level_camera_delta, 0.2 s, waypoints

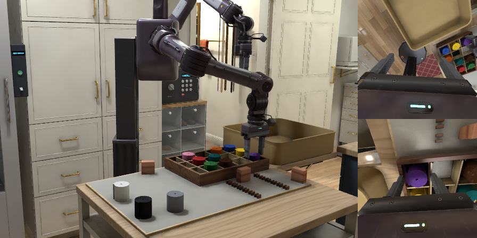R 303 450 1491, -1 100 1, -83 0 -56, 64. L 300 150 1818, 0 100 0, 2 0 -100, 110. Base. Camera 523, 0 21 98, 100 -1 0

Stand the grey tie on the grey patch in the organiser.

R497482496500500500500 L500500500500500500500 B500500500
